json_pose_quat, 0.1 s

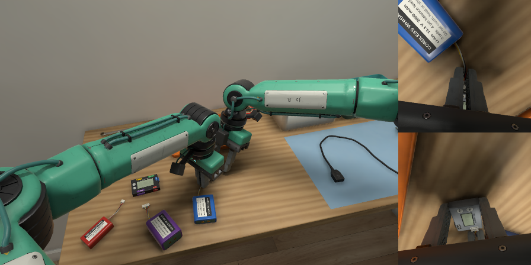R 687 32 23, -16 31 -94, -88 -48 -1, 39. L 642 100 22, 0 1 -100, 87 49 1, 5. Camera 215 204 595, 72 -18 -67, -29 -95 -6
{"right": {"position": [0.687, 0.032, 0.023], "rotation": [0.095, -0.845, 0.503, 0.153], "gripper": 0.039}, "left": {"position": [0.642, 0.100, 0.022], "rotation": [0.002, -0.506, -0.863, -0.004], "gripper": 0.005}}

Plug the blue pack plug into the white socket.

{"right": {"position": [0.686, 0.034, 0.023], "gripper": 0.030}, "left": {"rotation": [0.002, -0.507, -0.862, -0.006], "gripper": 0.000}}
